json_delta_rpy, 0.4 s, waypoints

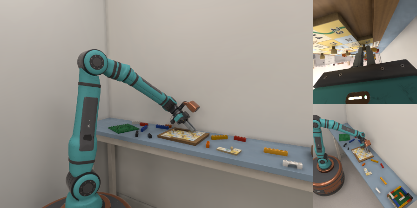R 534 -437 38, -14 -75 -64, 98 -17 0, 10. Camera -596 -708 373, 90 41 -15, 42 -91 0

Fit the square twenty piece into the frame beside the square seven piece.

{"arm": {"position": {"x": 0.0, "y": -0.1, "z": -0.4}, "rotation": {"roll": 0.1, "pitch": 0.1, "yaw": 0.0}, "grip": 0.27}}
